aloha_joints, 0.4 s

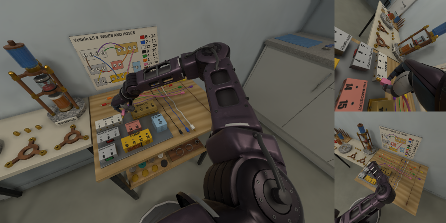R joints 107 46 -122 101 76 -34 16, 559 -141 106, 14 -13 -98, 70 71 0, 3, tips 14 29 104, 14 51 105, 6 38 52, -9 36 47, -18 35 43. Torso joints 591. Base. Head -39 47. Camera 114 -52 532, 53 -43 -73, -63 -78 0
[1.859, 0.798, -2.121, 1.767, 1.324, -0.593, 0.287, 0.03, 0.014, 0.029, 0.104, 0.014, 0.051, 0.105, 0.006, 0.038, 0.052, -0.009, 0.036, 0.047, -0.018, 0.035, 0.043, 0.591, 0.000, 0.000, 0.000, -0.677, 0.814]

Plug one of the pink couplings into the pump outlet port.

[1.898, 0.924, -2.151, 1.987, 1.098, -0.570, 0.169, 0.01, 0.016, 0.045, 0.098, 0.016, 0.035, 0.099, 0.006, 0.038, 0.052, -0.009, 0.037, 0.047, -0.018, 0.035, 0.043, 0.591, 0.000, 0.000, 0.000, -0.677, 0.814]
